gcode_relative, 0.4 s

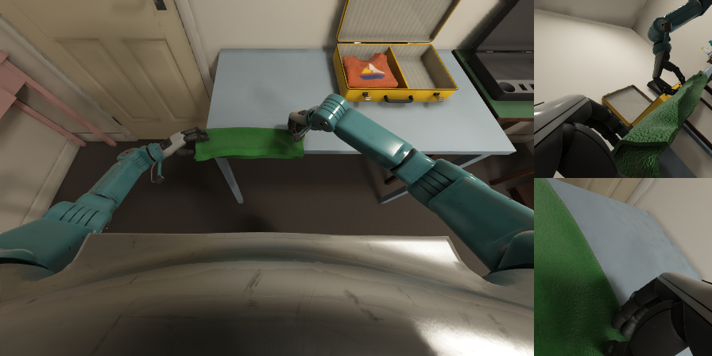R 537 -100 20, -3 -1 -100, 92 39 -3, 16, tips 15 31 124, 21 61 125, 4 63 125. L 514 248 -6, 40 -65 -64, -34 55 -76, 52, tips 16 -13 124, 21 -80 125, 4 -81 125. Base. Head 1 66. Camera 129 1 554, 41 0 -91, 1 -100 0

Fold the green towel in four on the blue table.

T1 G91 G1 X0.0 Y0.0 Z0.0 A0.0 B0.0 C0.0 S17.2
T2 G91 G1 X-0.3 Y-0.1 Z3.5 A0.0 B0.0 C0.0 S39.3
T2 M100 (thumb) 0.1 -5.1 0.0
T2 M100 (index) -0.1 6.3 0.1
T2 M100 (middle) 0.0 6.0 0.1
